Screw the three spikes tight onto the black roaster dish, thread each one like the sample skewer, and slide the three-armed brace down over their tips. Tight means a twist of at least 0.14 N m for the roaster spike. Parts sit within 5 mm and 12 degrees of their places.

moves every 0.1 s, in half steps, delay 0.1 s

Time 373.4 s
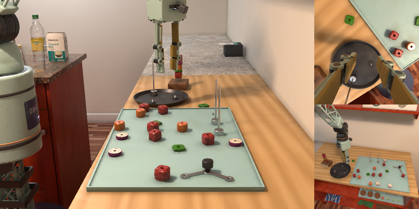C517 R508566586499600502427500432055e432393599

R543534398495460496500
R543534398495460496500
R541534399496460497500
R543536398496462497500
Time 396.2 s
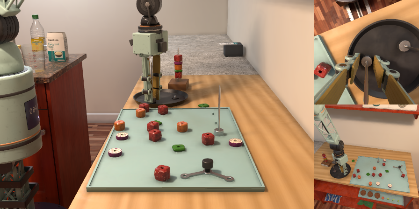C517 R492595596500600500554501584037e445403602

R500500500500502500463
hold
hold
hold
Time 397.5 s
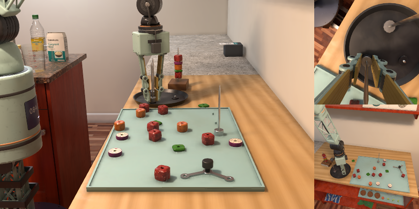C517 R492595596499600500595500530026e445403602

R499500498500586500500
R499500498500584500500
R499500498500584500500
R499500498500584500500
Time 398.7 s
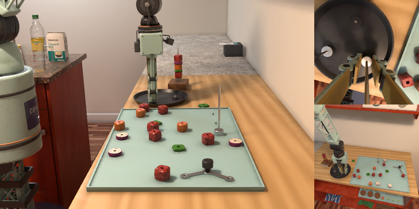C517 R492596596500600500500500400026e445403602

R498500501501584502500
R498500501501586502500
R498500501500586500500
R498500501500584500500
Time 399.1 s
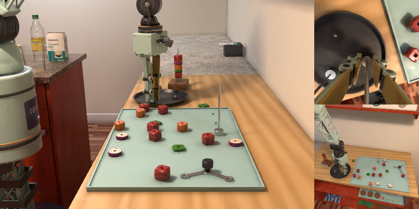C517 R492596595500600500442500419026e445403602

R498500501500584500500
R498500501503584501500
R498500501500584500500
R498500501500584500500
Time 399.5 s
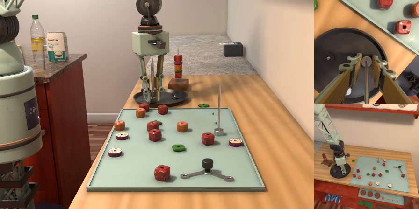C517 R492596595500600500405500468026e445403602

R498500501500586500500
R500500500502586499500
R500500500500584500500
R500500500500584500500
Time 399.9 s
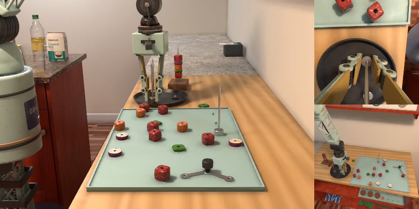C517 R492596595500600500404500529026e445403602

R500500500500584500500
R500500500500584500500
R500500500500584500500
R500500500500584500500
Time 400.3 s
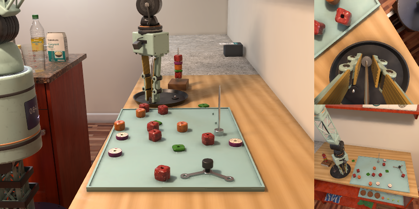C517 R492596595500600500439500579026e445403602

R500500500499586498510
R500500500500564500500
R500500500500530500500
hold
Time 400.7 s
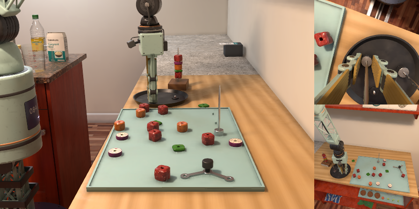C517 R492596596500600500491500600035e445403602

hold
R500500500500476500500
R500500500500444500500
R500500500500422500500
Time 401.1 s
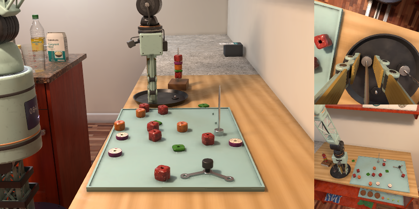C517 R492596595500600500489500599037e445403602

R500500500500416500500
R500500500500414500500
R500500500500414500500
R500500500500416500500
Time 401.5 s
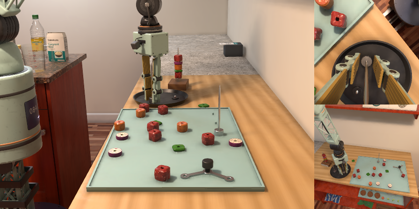C517 R492596596500600500435500576037e445403602

R500500500500416500500
R500500500500416500500
R500500500500416500500
R500500500501416502500
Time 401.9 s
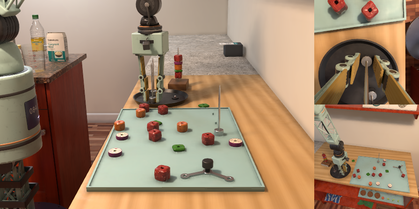C517 R492596596500600500403500524037e445403602

R500500500501416502500
R500500500500416500500
R500500500500414500500
R500500500500416500500
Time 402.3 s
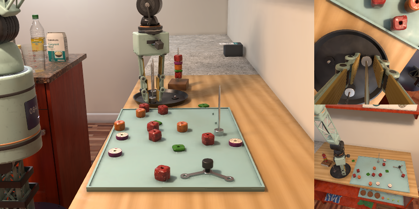C517 R492596596500600500407500463037e445403602

R500500500500416500500
R500500500500416500500
R500500500500416500500
R500500500500416500500
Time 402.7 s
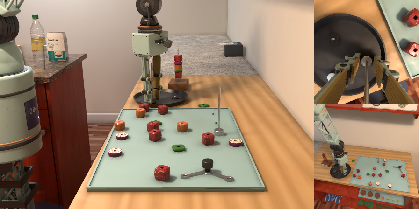C517 R492596596500600500446500416037e445403602

R500500500500416500500
R500500500500416500500
R500500500500416500500
R500500500500416500500
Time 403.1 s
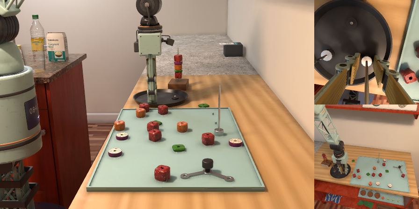C517 R492596596500600500505500400037e445403602

R500500500500414500500
R500500500500414500500
R500500500500416500500
R500500500500416500500
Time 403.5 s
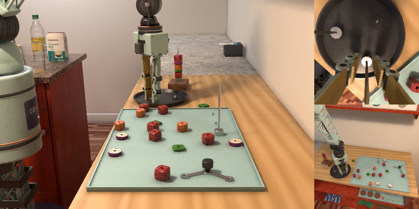C517 R492596596500600500563500422037e445403602

R500500500500416500500
R500500500500416500500
R500500500500416500500
R500500500500416500500
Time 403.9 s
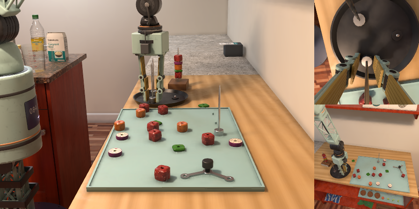C517 R492596596500600500596500473037e445403602

R500498500500416500500
R500500500500416500500
R500500500500416500500
R500500500500416500500
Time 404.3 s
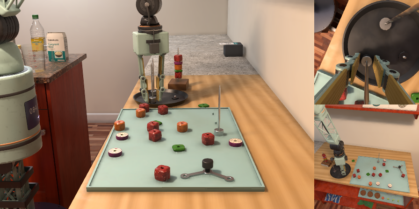C517 R492596596500600500594500534037e445403602

R500500500500414500500
R500500500500426500500
R500500500500458500500
R500500500500486500500
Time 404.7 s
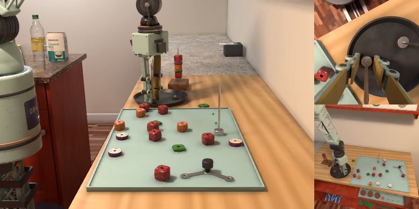C517 R492596596500600500559500581037e445403602

hold
R500500500500502500463
hold
hold
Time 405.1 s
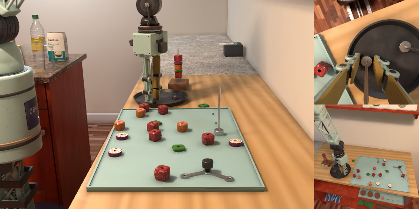C517 R492596596500600500553500585036e445403602

hold
hold
hold
R500500500500534500500
R500500500500568500500
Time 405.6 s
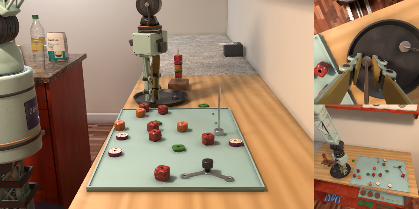C517 R492596596500600500554500584026e445403602

R500500500500582500500
R500500500500582500500
R500500500500582500500
R500500500500582500500
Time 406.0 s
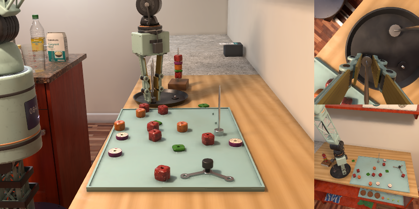C517 R492596596500600500589500545026e445403602

R500500500500584500500
R500500500500584500500
R500500500500582500500
R500500500500582500500
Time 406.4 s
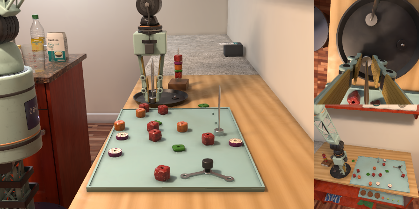C517 R492596596500600500599500485026e445403602

R500500500500584500500
R499500498500584500500
R499500498500582500500
R500500500500582500500
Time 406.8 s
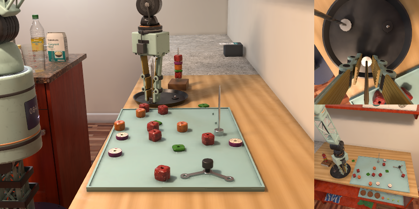C517 R492596596500600500573500431026e445403602

R500500500500582500500
R500500500500582500500
R500500500500584500500
R500500500500584500500
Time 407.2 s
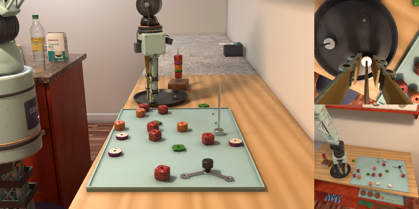C517 R492596596500600500521500402026e445403602

R500500500500582500500
R498500501500582500500
R498500501500584500500
R498500501500584500500
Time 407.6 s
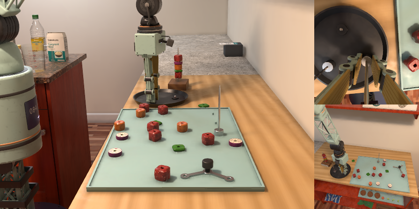C517 R492596596500600500461500408026e445403602

R500500500500582500500
R500500500500582500500
R500500500500584500500
R500500500500586500500
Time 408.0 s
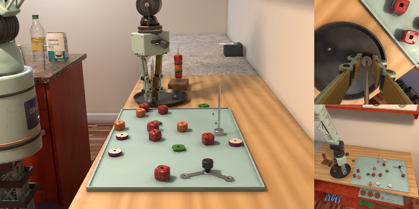C517 R492596596500600500416500446027e445403602

R500502500500580500527
R500502500500550500500
R500500500500518500500
hold
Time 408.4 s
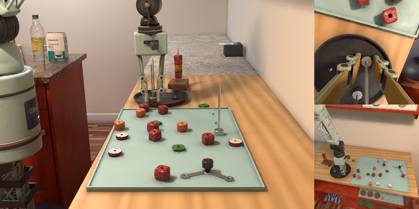C517 R492596596500600500400500496039e446403602

R500500500
hold
hold
hold
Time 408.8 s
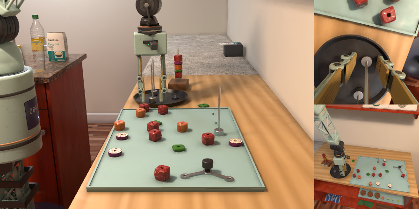C517 R492596595500600500400500496055e445403602

R500474500
R500446500500494500500
R498416501500484500500
R500402500501472502500
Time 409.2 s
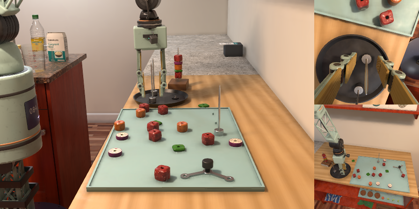C517 R492588596501600500400501493054e441400602

R500392500499466503500
R502390499499464503500
R507404492501464502500
R510422476501464502500
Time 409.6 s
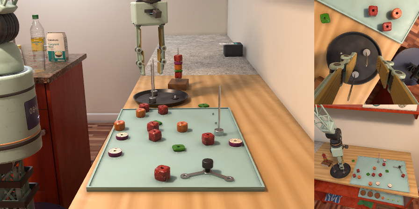C517 R492566596501600500405500470054e424388605

R521456450501464502500
R532490428499464503500
R542518409499464503500
R544530404500464500500
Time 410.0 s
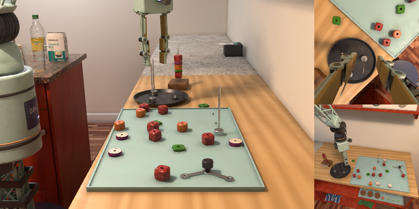C517 R497559584500600500416500446054e419385601

R545534401499464498500
R544534399497466499500
R543536402497466499500
R543536402496466497500
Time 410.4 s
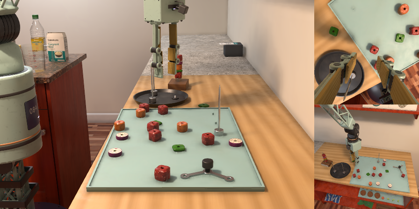C517 R506565564499600502432500427054e429393589

R543536402496466497500
R543536402496464497500
R544536399496464497500
R544536399495466496500
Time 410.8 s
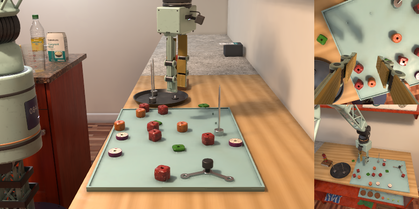C517 R515572544499600502453501412054e438403577

R544536399495466496500
R542536400495466496500
R543536402496466497500
R540534406496466497500
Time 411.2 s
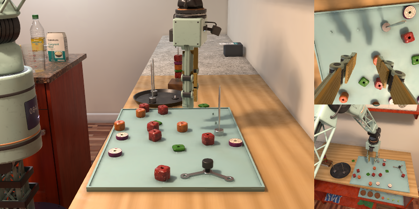C517 R524579524499600502476501403054e446414564

R535530422496472497500
R524522444495480496500
R513512470
hold
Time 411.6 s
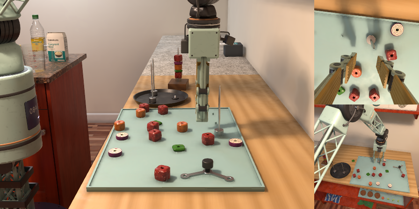C517 R530584510499600502494502400054e451424554

hold
R500500500497500499500
hold
hold
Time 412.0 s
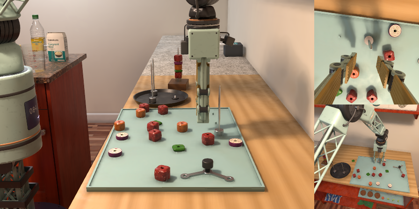C517 R530584509500600500494500400054e451424554

R524500498500500500491
R546500498
R557510497
R551520498
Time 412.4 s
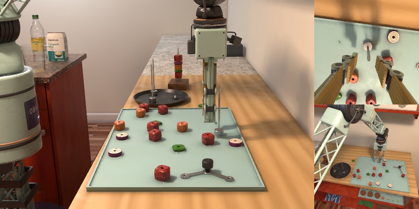C517 R536584509500600500494500400046e453427554

R535536497
R518546500
R506548499
R500542500
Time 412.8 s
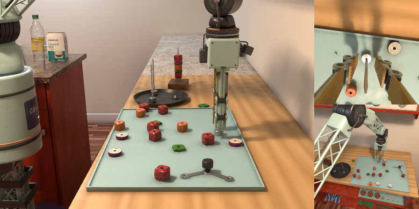C517 R543592508499600500494500400046e460435553

R500526500
hold
R500498500
R498498501499500498460
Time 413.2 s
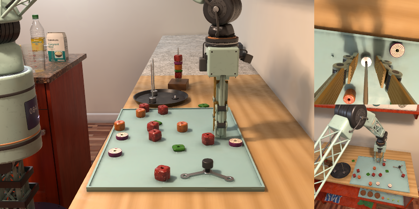C517 R543596508500600500494500400046e462438552

R500500500500500500460
R500498500500500500460
hold
R500500500500500500466
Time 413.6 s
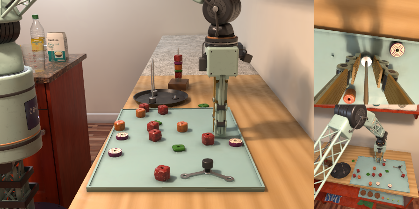C517 R542596508500600500494500400028e462438552

hold
hold
hold
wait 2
R499478503500494500500
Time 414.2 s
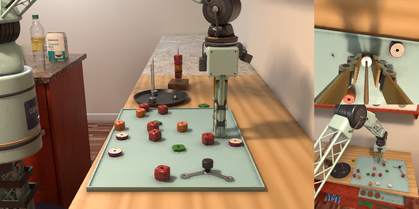C517 R542596508500600500494500400027e462438552

R497458511500486500500
R489452538500476500500
R482470569500468500500
R475488593499464503500
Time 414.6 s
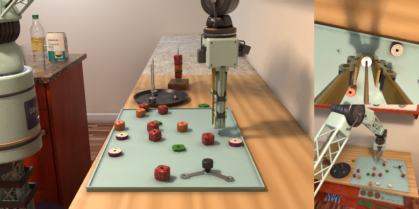C517 R542590512501600500504500400027e459432555

R473496603499462503500
R473502605501460502500
R472502605504460503500
R472500605504460503500
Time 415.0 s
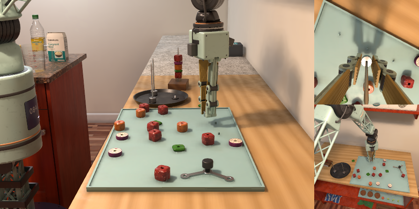C517 R536589532501600498531498405027e456423567

R473502603504462503500
R472502604504462503500
R473502605504460503500
R471500606504460503500
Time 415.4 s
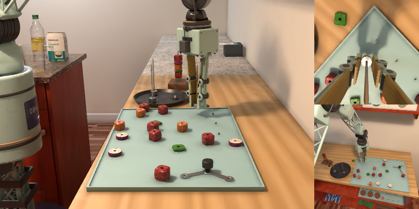C517 R531589554501600499557498418027e455416579

R473502605502462504500
R473502603502462504500
R474502605504460503500
R473502605504460503500
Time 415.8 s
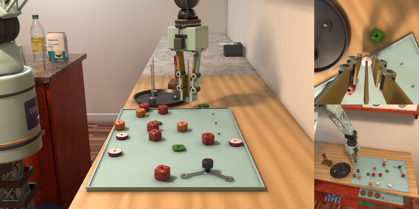C517 R525589576500600498578499437027e453412592

R473502605503462501500
R473502605503462501500
R472502601504462503500
R477502585504468503500
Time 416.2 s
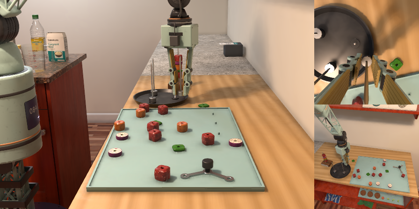C517 R519590598501600498592499462027e452408606

R486502562504478503500
R492500532505488502500
R498500510
hold
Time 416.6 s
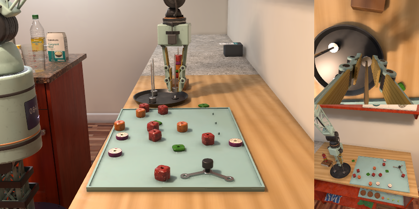C517 R515590612500600498598500479027e451407614

hold
hold
hold
R499504485
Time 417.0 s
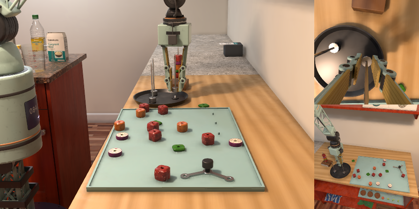C517 R515590611499600500598501479027e451407613

R497510472
R497516477
R499516489499500498500
R498516496
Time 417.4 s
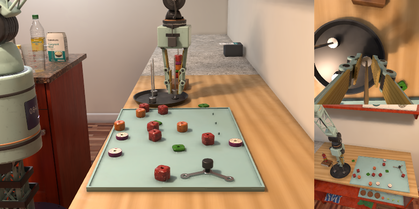C517 R515592608499600501598501479027e452408610

R499516498
R500510500
hold
hold
